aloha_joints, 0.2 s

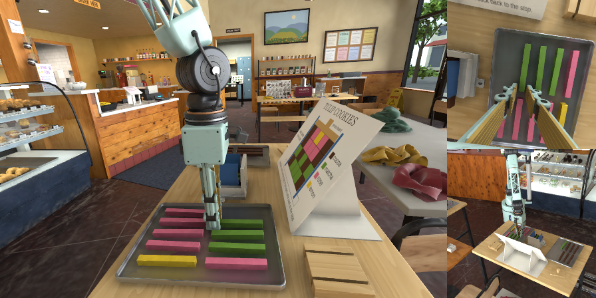R joints -7 31 123 0 26 38, 644 72 32, 0 0 -100, -51 -86 0, 25. Torso joints 58. Base. Camera 489 -356 367, 38 86 -33, 90 -42 -5
[-0.117, 0.535, 2.149, -0.001, 0.456, 0.657, 0.14, 0.058, 0.000, 0.000, 0.000]

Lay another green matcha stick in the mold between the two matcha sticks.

[-0.116, 0.536, 2.148, -0.001, 0.457, 0.657, 0.06, 0.058, 0.000, 0.000, 0.000]
